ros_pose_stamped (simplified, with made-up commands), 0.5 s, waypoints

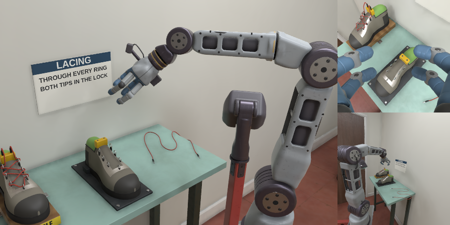R 547 455 328, 26 71 -66, 93 -36 -2, 55, tips 18 -36 137, 18 36 137, -18 36 137, -18 -36 137. Base. Camera -398 609 697, 86 -29 -41, -31 -95 2
pose: {position: {x: 0.5471, y: 0.4550, z: 0.3275}, orientation: {x: -0.753, y: -0.511, z: -0.337, w: 0.243}}
gripper: {position: 0.0552}
thumb: {thumb_x: 0.0184, thumb_y: -0.0356, thumb_z: 0.1368}
index: {index_x: 0.0184, index_y: 0.0356, index_z: 0.1369}
middle: {middle_x: -0.0184, middle_y: 0.0356, middle_z: 0.1369}
ring: {ring_x: -0.0184, ring_y: -0.0356, ring_z: 0.1369}
base: {forward: 0.0000, left: 0.0000, turn_left: 0.000}

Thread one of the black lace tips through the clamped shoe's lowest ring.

pose: {position: {x: 0.5924, y: 0.3948, z: 0.2331}, orientation: {x: -0.918, y: -0.310, z: -0.168, w: 0.181}}
gripper: {position: 0.0313}
thumb: {thumb_x: 0.0184, thumb_y: -0.0254, thumb_z: 0.1304}
index: {index_x: 0.0184, index_y: 0.0214, index_z: 0.1302}
middle: {middle_x: -0.0184, middle_y: 0.0214, middle_z: 0.1302}
ring: {ring_x: -0.0184, ring_y: -0.0214, ring_z: 0.1302}
base: {forward: 0.0000, left: -0.0001, turn_left: 0.000}
